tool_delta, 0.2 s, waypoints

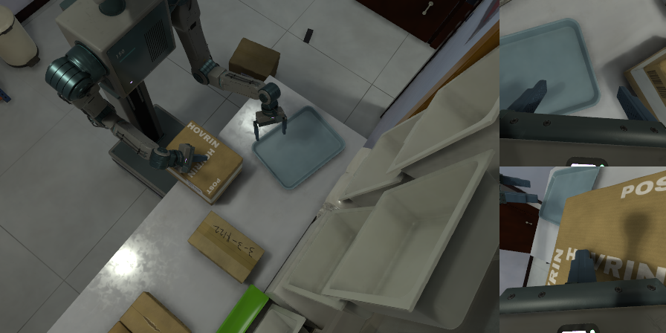R -99 1436 558, 76 60 27, -21 61 -77, 0. L 184 1418 667, 13 90 -41, -96 0 -29, 110. Camera 1614, 6 94 34, 100 -7 0

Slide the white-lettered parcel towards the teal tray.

R496500505501498501501 L500500501500500500500
